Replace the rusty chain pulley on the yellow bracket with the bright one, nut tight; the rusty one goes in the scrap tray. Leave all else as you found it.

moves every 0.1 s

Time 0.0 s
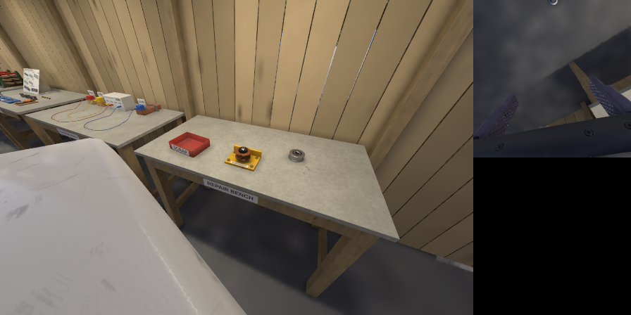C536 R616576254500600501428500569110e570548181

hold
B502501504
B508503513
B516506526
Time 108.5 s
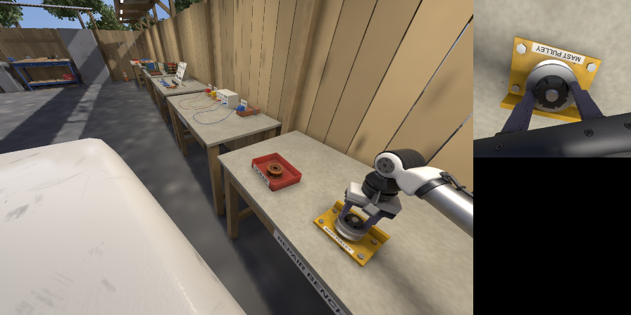C536 R593616323500600501409500542056e601569233

R500501500499444500500
R500500500500445500500e501507503
R500500500500445500500
R500500500500444500500
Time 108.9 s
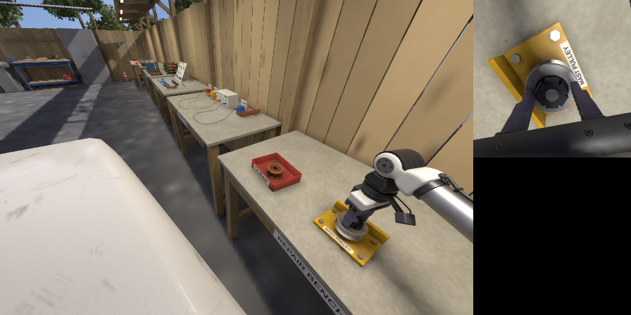C536 R593616324500600500407500463056e602572234

R500500500500444500500e501508501
R500500500500444500500e499492498
R500500500499444500500e499489498
R500500500499444500500
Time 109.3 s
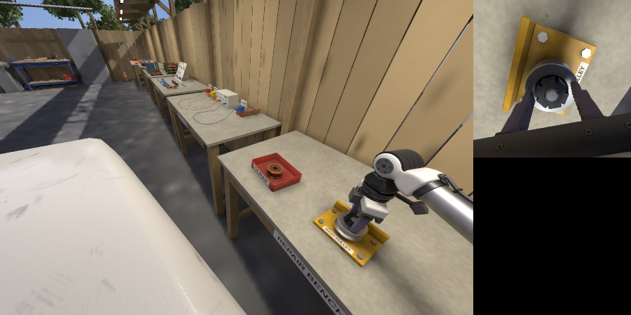C536 R593617324500600500465500406056e602572234

R500500500500445500500e501507500
R500500500500445501500
R500499500500444500500e499493498
R500500500500444500500e498488499
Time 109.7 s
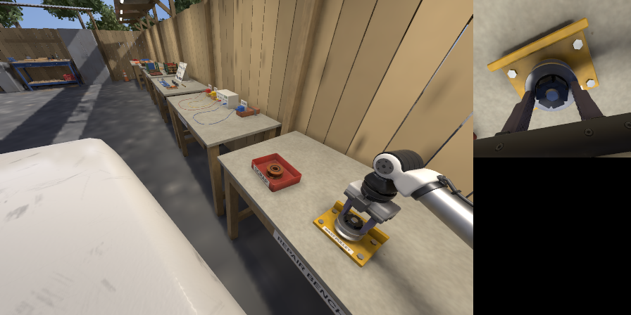C536 R593617324500600500544500410056e602574234

R500500500500447500500
R500500500500454501500e501507500
R500500500500472500500
R500500500500489500500
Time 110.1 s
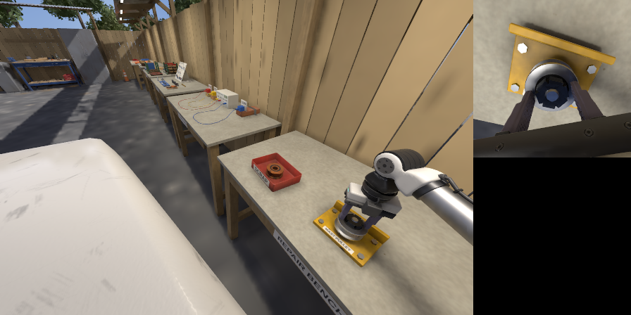C536 R593616323500600500589500454056e602574234

hold
R500500500500500500460
R500500500500501500460
R500500500500501500460
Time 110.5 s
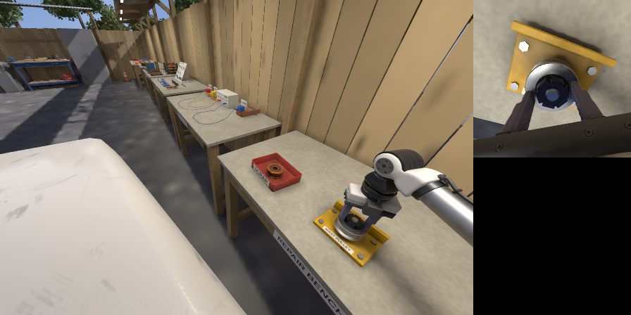C536 R593617323500600500590500456049e602574234

R500500500500500500460
R500500501500500500490
R500500501500500500490
R500500500500500500490
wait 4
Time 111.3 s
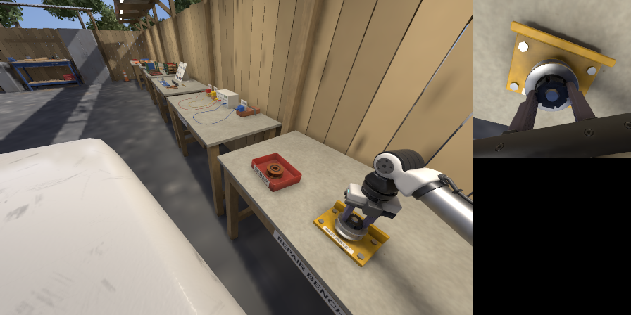C536 R593616323500600500590500455044e602574234

R500500501500518500500
R500500501500538500500e499492500
R500500500500548500500
R500500500500551500500e499491497
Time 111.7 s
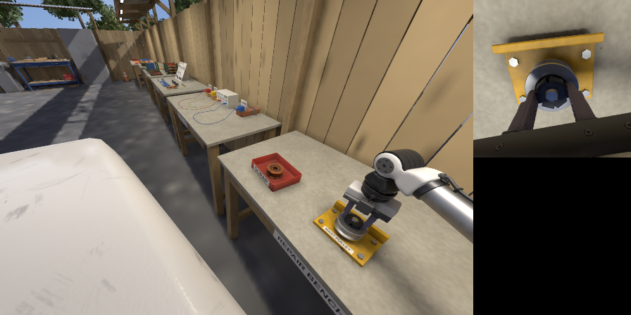C536 R593616323500600500554500416044e602572234

R500500500500552499500
R500500500500553499500e498489499
R500500500500553499500
R500500500500553499500e497486498
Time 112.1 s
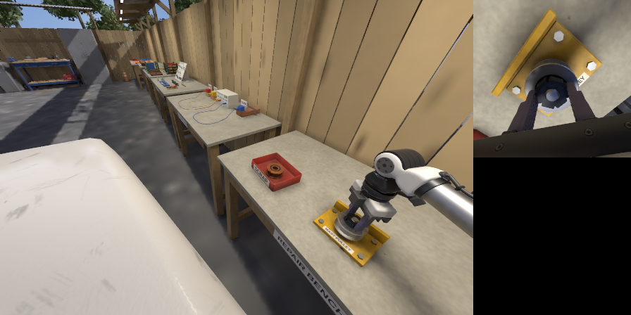C536 R593616324500600500479500402044e601568234

R500500500500552499500
R500500500500552499500e497486499
R500500500500552499500
R500500500500553499500e497487499
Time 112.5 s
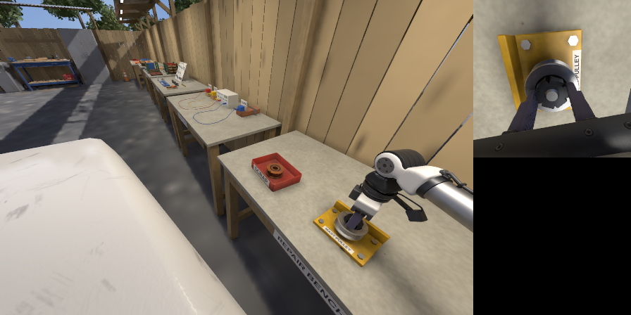C536 R593616324499600501417500444044e600563233

R500500499500553499500
R500500499499552499500e496485500
R500500499499552499500
R500500499499553499500e495483501
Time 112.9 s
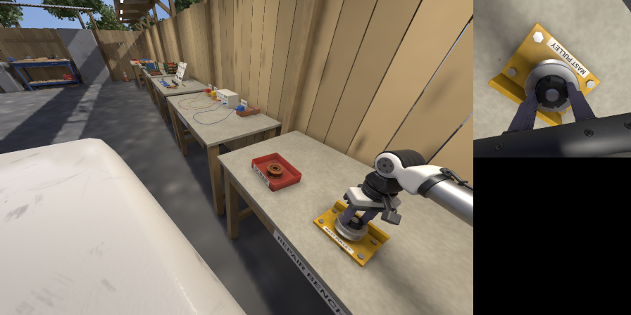C536 R593616324499600501402499518044e599558233

R499500499499553499500
R499500499499552499500e500499501
R499500499499552499500
R499500499499553499500e501502501
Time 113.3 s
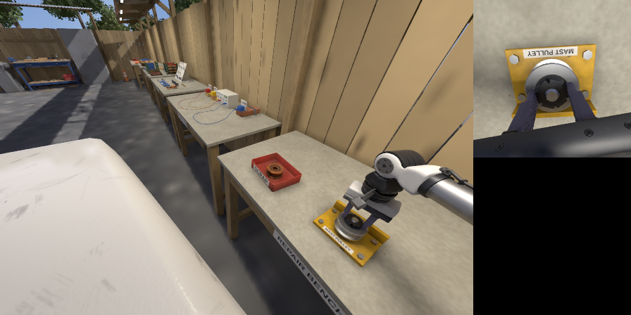C536 R593617324500600501442499582044e598555233

R499500499499553500500
R499500499499552500500
R499500499499552500500e500500502
R499500500499552500500e502506502
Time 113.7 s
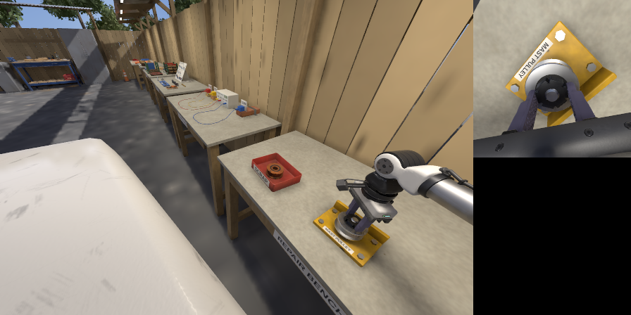C536 R594617324500600501516499599044e598555232

R499500500499547500500
R499500500499540500500
R499500500499533500500
R499500500499527500500e497490502
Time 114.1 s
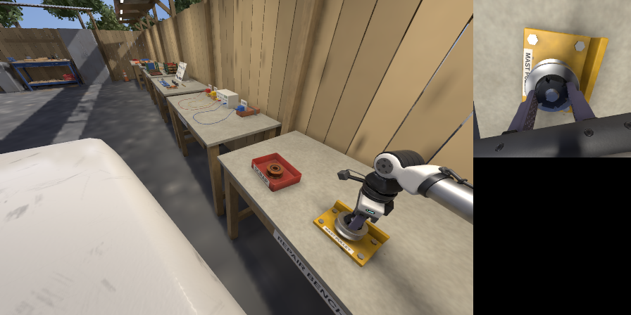C536 R593617324500600501565499576044e598554233

R499500500499522500500
R499500500499518500500
R499500500499514500500
R499500500499510500500
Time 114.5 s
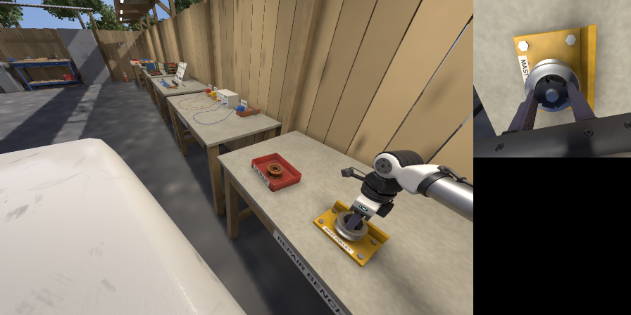C536 R593617324500600500580499560044e597552233

R499500500500507500500
hold
hold
R500500499500511500500
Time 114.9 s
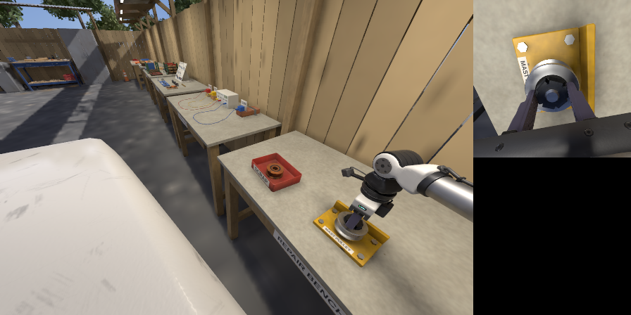C536 R593617324501600501582499557045e597551233

R500500499500516500500e497493501
R500500499500513501500
hold
hold
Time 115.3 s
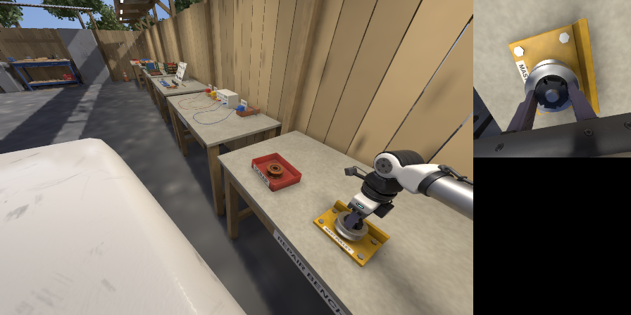C536 R593617324500600501588499548046e596550233

R499500499499503500524
hold
hold
R500500500
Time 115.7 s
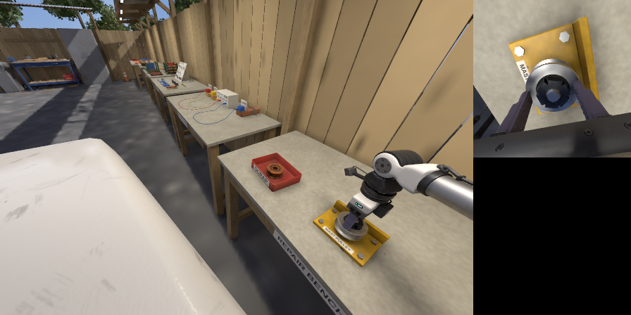C536 R593617323500600500589500546070e596550233

hold
hold
R500498500
R500488500e503507498
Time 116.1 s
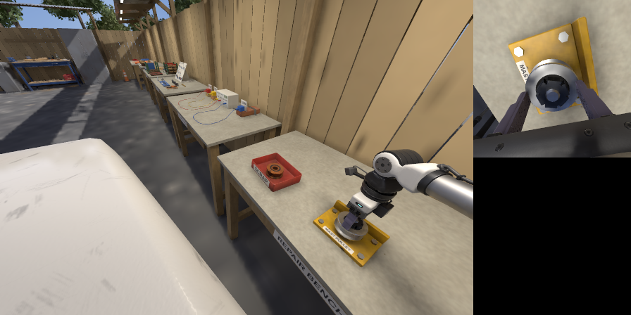C536 R593616324500600500589500545070e596549233

R500475500500500500540e502506497
R500463500
R500456500
R500460500
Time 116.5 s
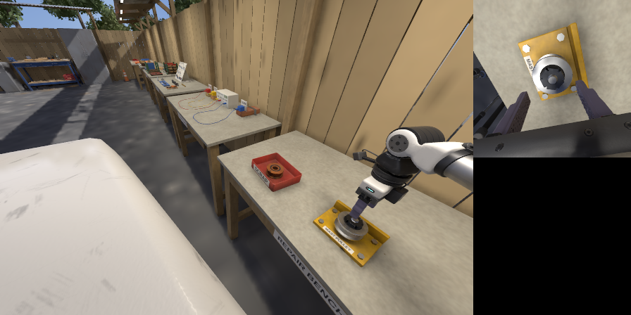C536 R593600324500600500589500545079e595548233

R501471500
R501485500
hold
hold
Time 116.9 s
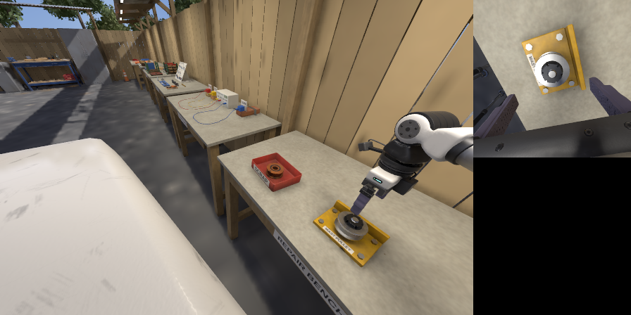C536 R593594323500600500589500545110e594545233

hold
hold
hold
hold
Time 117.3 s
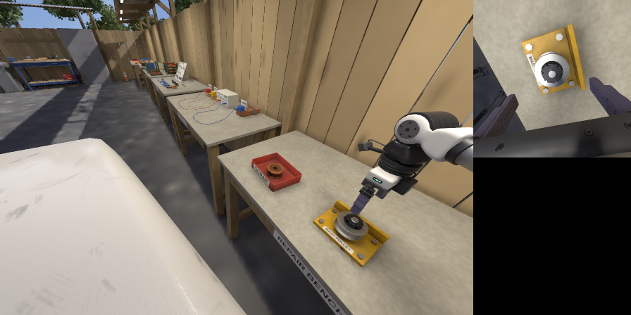C536 R593594323500600500589500545110e594545233

hold
hold
hold
hold
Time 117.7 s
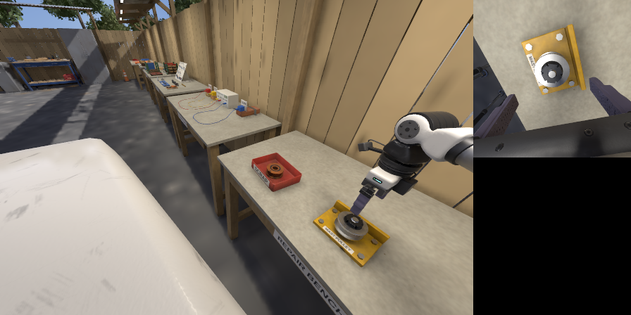C536 R593594323500600500589500545110e594545233

done
